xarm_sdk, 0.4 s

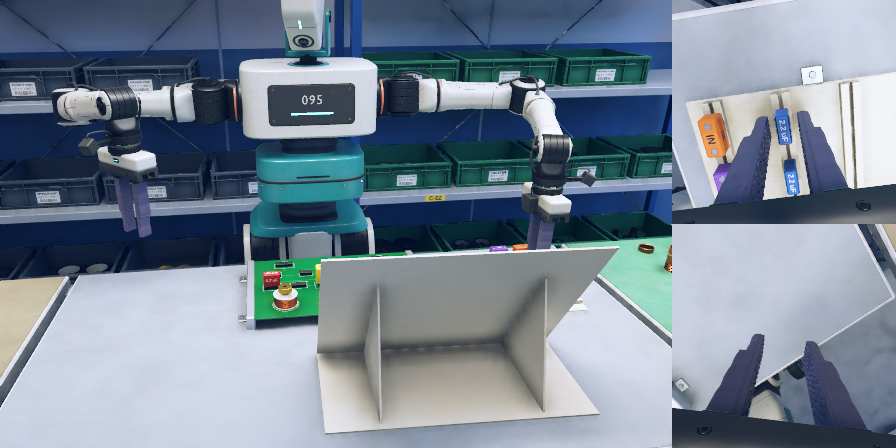R 330 -390 958, 0 0 -100, -69 -73 0, 40. L 391 480 851, 0 0 -100, 100 0 0, 28. Base. Camera 1439 -119 1423, -91 12 -40, 14 99 0
right.set_servo_cartesian([330.1, -389.7, 958.0, -180.0, -0.2, -43.4])
right.set_gripper_position(267)
left.set_servo_cartesian([391.5, 479.6, 851.0, -179.9, 0.0, 90.1])
left.set_gripper_position(187)
base.move(0.0, 0.0, 0.0)

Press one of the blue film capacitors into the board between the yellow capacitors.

right.set_servo_cartesian([330.0, -389.7, 957.9, -179.9, -0.2, -43.4])
left.set_servo_cartesian([391.5, 479.7, 856.7, -180.0, -0.1, 90.1])
left.set_gripper_position(0)
base.move(0.1, 0.0, 0.0)
